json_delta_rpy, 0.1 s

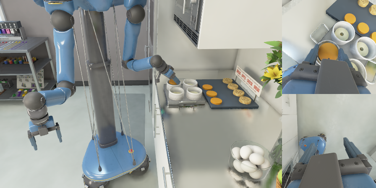R 474 -426 45, 0 0 -100, 0 -100 0, 94. L 289 405 88, -2 68 -73, 100 3 0, 66. Base. Camera 1266 -356 680, -77 40 -50, 46 89 -1

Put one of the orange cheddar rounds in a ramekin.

{"left": {"grip": 0.83}}
